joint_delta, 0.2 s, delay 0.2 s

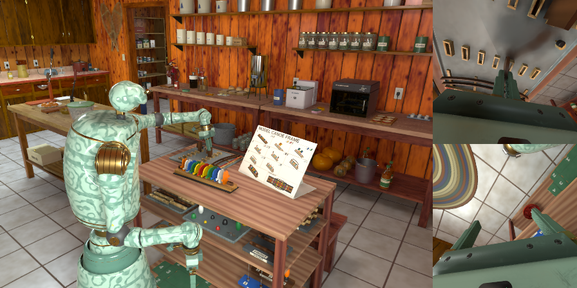R joints 6 -1 11 107 136 124 125, 372 -295 617, 0 0 -100, 0 100 0, 110. L joints 75 67 -58 74 -125 101 110, 554 497 873, 16 -14 -98, 68 73 0, 5. Torso joints 240. Base. Camera 307 -1350 1569, 15 93 -34, 99 -15 0

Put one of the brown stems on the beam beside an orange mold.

L533502495516485541496495 B500500500
